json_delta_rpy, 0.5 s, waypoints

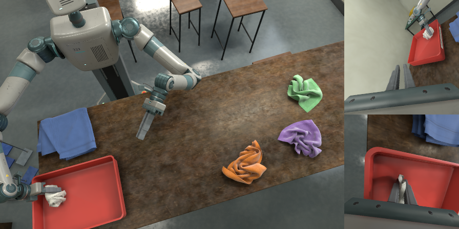R 753 -354 32, 0 37 -93, 0 93 37, 14. L 690 161 320, 70 -63 -33, -63 -35 -69, 13. Base. Camera 1030 245 1238, -40 8 -91, 27 96 -4

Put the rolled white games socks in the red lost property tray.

{"right": {"position": {"x": -0.1, "y": 1.2, "z": 0.6}, "rotation": {"roll": 0.2, "pitch": 0.1, "yaw": 0.0}, "grip": 0.23}, "left": {"rotation": {"roll": -0.1, "pitch": 0.0, "yaw": 0.0}}, "base": {"forward": 0.0, "left": 0.3, "turn_left": 0.0}}
